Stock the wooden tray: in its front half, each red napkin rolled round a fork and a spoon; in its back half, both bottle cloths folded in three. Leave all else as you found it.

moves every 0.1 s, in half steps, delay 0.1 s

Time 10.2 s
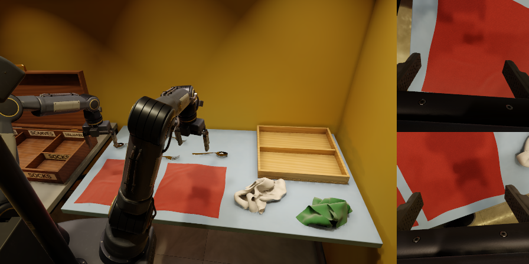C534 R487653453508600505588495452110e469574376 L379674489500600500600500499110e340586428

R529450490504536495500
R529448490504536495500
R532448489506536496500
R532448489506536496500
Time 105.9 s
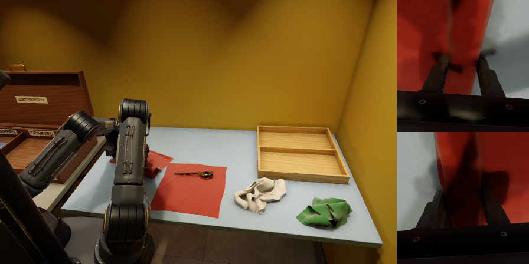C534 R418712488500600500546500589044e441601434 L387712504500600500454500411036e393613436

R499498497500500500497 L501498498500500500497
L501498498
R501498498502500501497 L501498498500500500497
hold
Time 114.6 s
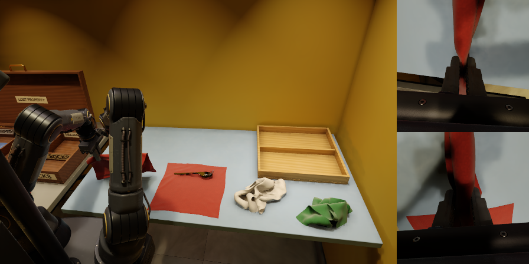C534 R412680469503599514518486597020e445579406 L378680476502599514481514403008e388586399

R505536532513498499500 L507534533512500496500
R503534531511498498500 L505534532512498496500
R503536531511500498500 L506534530511498498500
R504536534511500498500 L505534532513500499500
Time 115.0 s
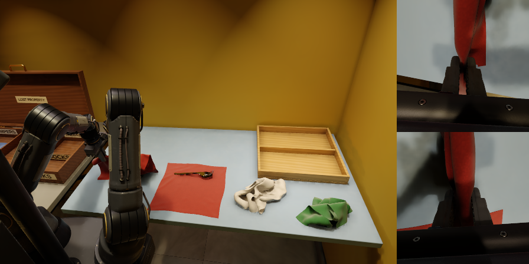C534 R413688476505597522518477596020e441582412 L379688483504598522482522404008e389589406

R505534532511500498500 L505534532514500497500
R504534534513498499500 L505534532514498497500
R504532534513498499500 L506530534514498497500
R506530536513500499500 L507530537514500497500
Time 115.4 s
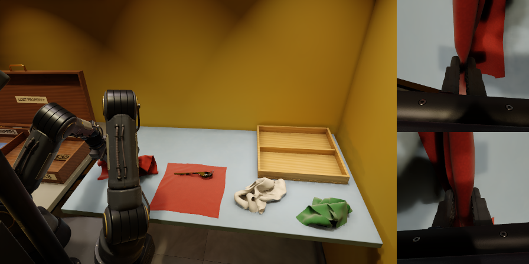C534 R414696484506595531517469593020e436585417 L381696491505595531483531407008e390592413

R505530538516500497500 L506530536514500497500e485508541
R505530538516500497500 L506530536516498497500
R506530536516498497500 L507528539516498497500
R506528536513498499500 L507526539514500497500
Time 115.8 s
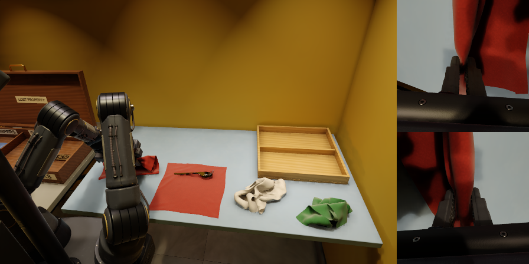C534 R416702491508592540517460590020e430588421 L382702498507592539483540410008e387594419

R506526536513500499500 L507526537514500497500
R505520532511500498500 L506518530511500498500
R503512520507500498500 L503510520507500498500
R501504509
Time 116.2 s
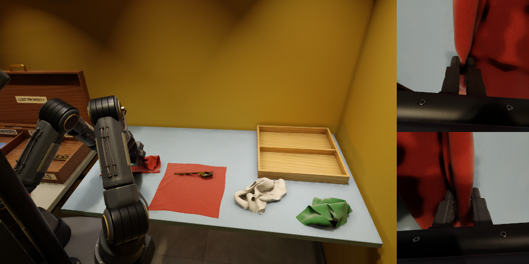C534 R417708499509587548516451586020e422594425 L383708506508588547484548414008e383596428

R499500502
L501498498
hold
R499498497500498500490 L500498500503498499504
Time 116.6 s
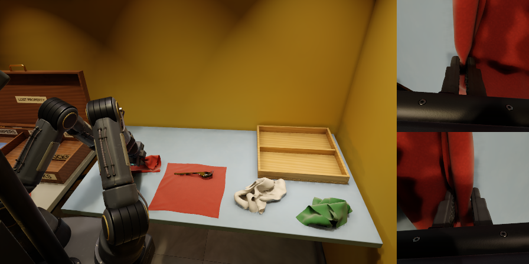C534 R417709501509587549516450585020e420595426 L384709507509587549484549415008e381596430

R498498499503498499500
R500496500504500500515 L501500498504500500517
R501496498509500499500 L503504499507500498500
R501494498511500498530 L499498502511500498507
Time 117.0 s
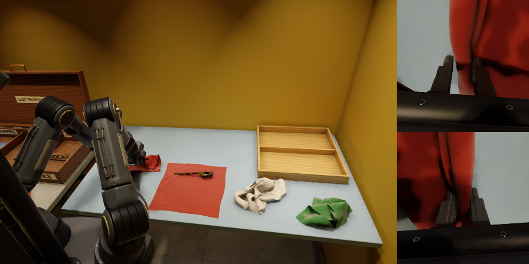C534 R417708501509585551516448584016e418595425 L384709507509586551484552416025e378595431

R498494499510500497500 L497492501511500498500
R499494502505500498500 L497494501507500498500
L503496499
R503498497502500501500
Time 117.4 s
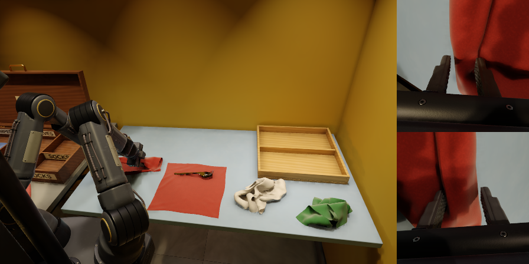C534 R417707501511582556515443581046e408596422 L384708508510582556485557419032e359592440

hold
hold
L501500498
hold
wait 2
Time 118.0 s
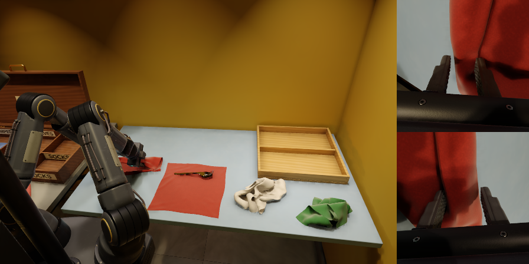C534 R417707501510582556515443580046e407596422 L384708508510582556485557419032e359592440

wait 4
R500492496498500499500 L500494494
R500486494 L499490491497500501500
R502482490496500500500 L497484486493500502500
R502480484493500502500 L497480486493500502500e620504430
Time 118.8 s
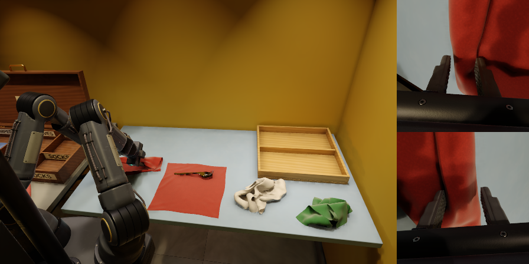C534 R417705500511583555515444582046e412593421 L383707506510584554485554417032e367591435

R503474482490500503500 L499470487493500502500e619514427
R501474481489500502500 L494470483489500502500e591518440
R500474483486500503500 L492472482487500501500e559516456
R501476481484500503500 L489476483486500503500e537514469
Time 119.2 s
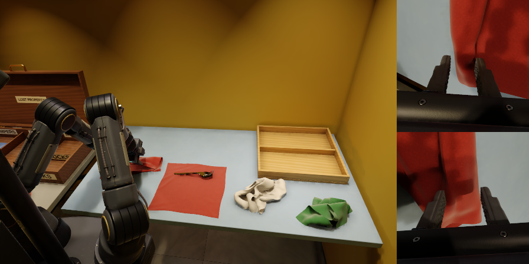C534 R417700496509588547516452586046e426588420 L383701503509588547484548414032e386593421

R504476478484500503500 L488476481483500504500
R504476478483500504500 L488478481482500504500
R504476478480500503500 L488478481482500504500
R504478478480500503500 L488478481480500503500
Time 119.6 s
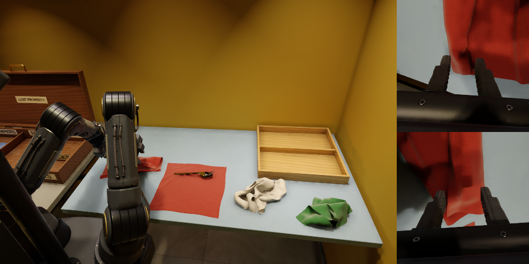C534 R418696493507592537517462591046e436587419 L380696500507593537483537409032e390594417

R503482480482500504500 L489482485482500504500
R501488485486498503500 L490488488488498504500
R499494491 L494494493493498502500
R500498496497500501500 L497496497
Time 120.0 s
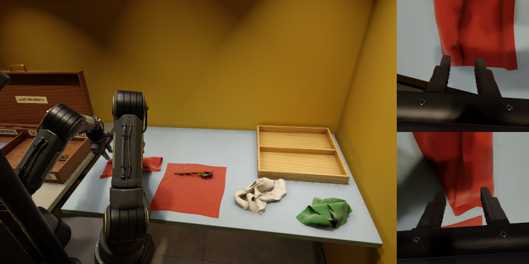C534 R419692489505597526517474595046e444587419 L378693497504597525483526405032e391595416

R499498497
hold
R499498497500500500492
R499504497498498499500 L498500495498500499500
R497512497496494500477 L493500491496498500497
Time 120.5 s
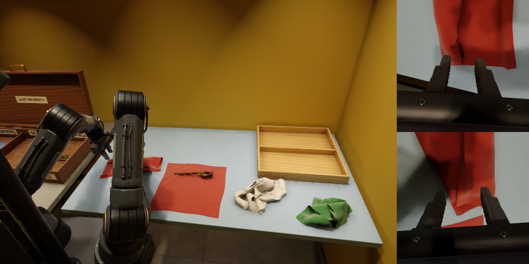C534 R419692489504597525517475595046e444587419 L378693497504597525483526405032e391595417

R494522493491492501500 L486502486491494501500
R493530491489488500474 L483504483489492502500
R491536490489488502500 L481504482487490501500
R493536491489490502496 L480502480487490501496
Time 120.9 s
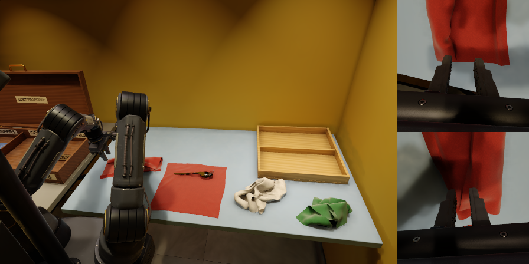C534 R418697488503598520511480597012e445590422 L376694495503598520486520403029e391596418

R495536492491490501500 L480502480487490501500
R496536492494494500500 L480504480487492501500
R498536495 L480504480485492501500
R499536497500498500500 L480504480485490501497
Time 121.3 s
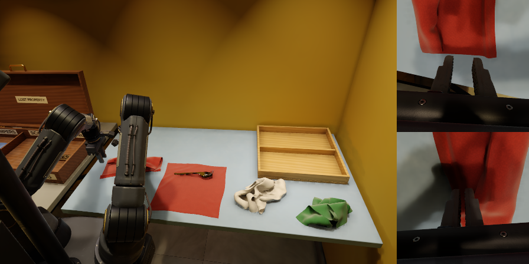C534 R417706486501599512505488599005e445596429 L371695490501600508494508401025e391597420

R499530497 L483502483489492500500
R499522497500500500506 L487500489491494501500
R501510498 L492500493
hold
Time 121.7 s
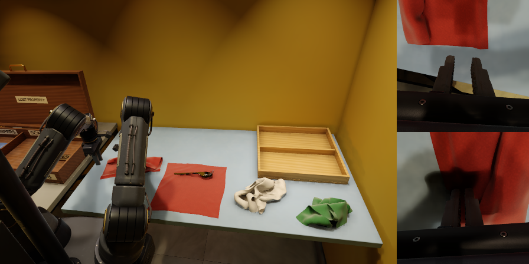C534 R416712486500599512504488599005e444598431 L368695487500600501499501400022e391598422

hold
hold
hold
R501504498500500500506
